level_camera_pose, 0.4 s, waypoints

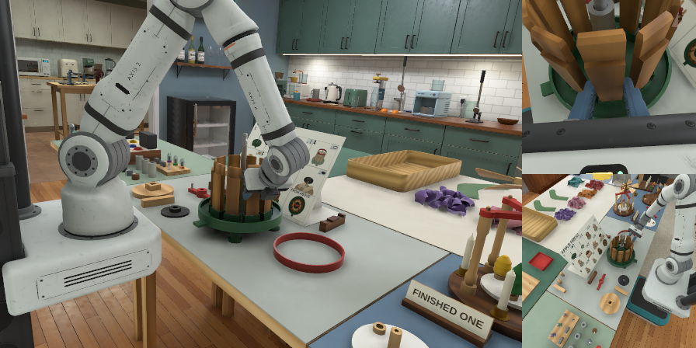R 3 299 886, -29 63 71, 93 0 38, 35. Base. Camera 428, 2 26 96, 100 -7 0
R501575472471563571593500538035 B500500500

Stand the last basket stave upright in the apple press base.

R501577472471563571593500538025
